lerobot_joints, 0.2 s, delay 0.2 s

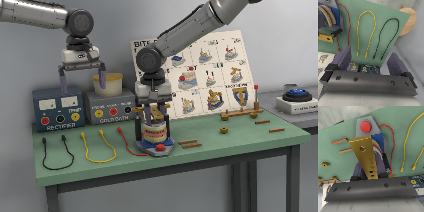R joints -42 1 -43 88 -38 -55 63, -39 3 944, 9 0 -100, 11 99 1, 25. L joints -24 47 -70 125 -9 -74 79, -7 190 1052, 0 0 -100, 0 100 0, 94. Torso joints 745. Base. Camera -1326 369 1337, 93 -27 -26, -30 -95 -6
{"right_j1.pos": -42.5, "right_j2.pos": 0.8, "right_j3.pos": -43.4, "right_j4.pos": 87.6, "right_j5.pos": -37.7, "right_j6.pos": -55.3, "right_j7.pos": 63.0, "right_grip.pos": 27, "left_j1.pos": -23.8, "left_j2.pos": 47.2, "left_j3.pos": -69.8, "left_j4.pos": 124.6, "left_j5.pos": -8.8, "left_j6.pos": -73.8, "left_j7.pos": 78.7, "left_grip.pos": 100, "t1.pos": 744.6, "forward.pos": 0.0, "left.pos": 0.0, "turn_left.pos": 0.0}

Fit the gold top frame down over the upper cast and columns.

{"right_j1.pos": -42.4, "right_j2.pos": 0.6, "right_j3.pos": -43.4, "right_j4.pos": 87.2, "right_j5.pos": -38.5, "right_j6.pos": -54.7, "right_j7.pos": 63.6, "right_grip.pos": 15, "left_j1.pos": -23.9, "left_j2.pos": 47.3, "left_j3.pos": -69.8, "left_j4.pos": 125.0, "left_j5.pos": -8.8, "left_j6.pos": -74.0, "left_j7.pos": 78.7, "left_grip.pos": 100, "t1.pos": 744.2, "forward.pos": 0.0, "left.pos": 0.1, "turn_left.pos": 0.0}
